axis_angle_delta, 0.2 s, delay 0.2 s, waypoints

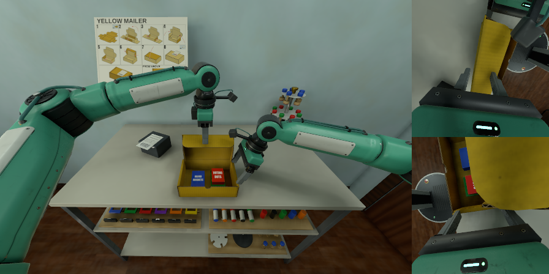R 512 -125 878, 0 35 -94, 100 1 0, 96. L 564 1 1004, 0 0 -100, -100 -1 0, 48. Base. Head 0 35. Camera 143 -1 1298, 82 0 -58, 0 -100 0

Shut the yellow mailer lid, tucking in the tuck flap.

right position: 0.0 -0.1 -0.6; rotation: 0.89 0.34 0.31 0.4; gripper: 9.6
left position: -0.5 0.0 -0.6; rotation: -0.06 -0.99 -0.12 0.2; gripper: 4.8
base: 0.0 0.0 0.0
head: -0.2 0.1
